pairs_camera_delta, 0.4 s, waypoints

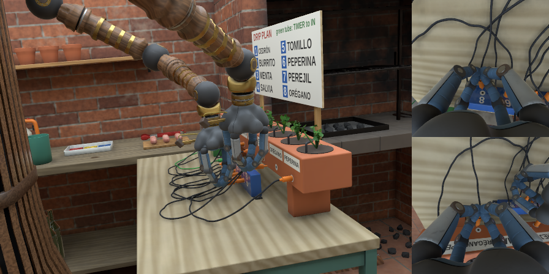R 113 79 1035, 9 93 34, 50 -34 80, 1, tips 0 -10 177, 9 0 176, 0 11 177, -11 -2 177. L 44 143 1180, 15 99 7, -80 8 59, 3, tips 0 11 177, 9 0 176, 1 -11 177, -10 2 176. Base. Camera 434, -9 -98 -20

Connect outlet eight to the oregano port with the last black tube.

R: position x=+6 y=+7 z=+3 rotation rx=-0.1 ry=+0.5 rz=-0.5 grip=-1 thumb thumb_x=+0 thumb_y=+23 thumb_z=-18 index index_x=-33 index_y=+0 index_z=-27 middle middle_x=+0 middle_y=-35 middle_z=-28 ring ring_x=+34 ring_y=+3 ring_z=-28 | L: position x=+8 y=+8 z=+6 rotation rx=-0.2 ry=-0.1 rz=-0.7 grip=-3 thumb thumb_x=+0 thumb_y=-18 thumb_z=-11 index index_x=-24 index_y=+0 index_z=-18 middle middle_x=-1 middle_y=+25 middle_z=-18 ring ring_x=+25 ring_y=-2 ring_z=-18 | base forward=+0 left=+0 turn_left=+0.0
